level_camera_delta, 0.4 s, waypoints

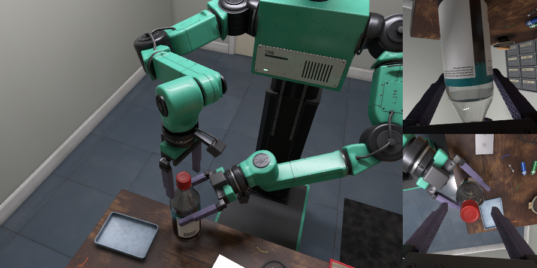R -41 551 420, 0 100 0, -61 0 -79, 80. L -56 651 415, -90 34 -26, 27 0 -96, 80. Camera 1540, 0 70 72, 100 0 0

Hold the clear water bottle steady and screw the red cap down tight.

R500492500499499500500 L506498502500500500500
